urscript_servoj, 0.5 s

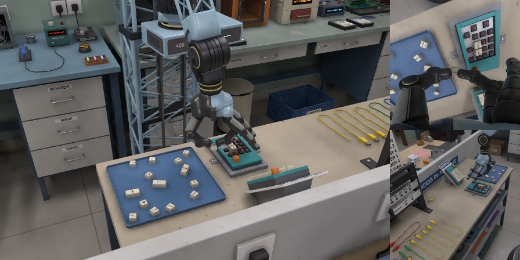R joints 41 38 25 117 -21 29 -64, 609 -191 73, 4 7 -100, 48 87 8, 10, tips 0 -19 158, 30 116 164, 0 15 160, -30 115 164. Torso joints 563. Camera 1317 -691 686, -71 44 -55, 52 86 1
servoj([0.7222, 0.6607, 0.4294, 2.0397, -0.3735, 0.5042, -1.1168])
rq_move(238)
set_thumb([0.000, -0.019, 0.158])
set_index([0.030, 0.116, 0.164])
set_middle([0.000, 0.015, 0.160])
set_ring([-0.030, 0.115, 0.164])
set_torso([0.563])

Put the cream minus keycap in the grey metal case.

servoj([0.6851, 0.7131, 0.5008, 2.0277, -0.4823, 0.5282, -1.3045])
rq_move(244)
set_thumb([0.000, -0.017, 0.157])
set_middle([0.000, 0.013, 0.159])
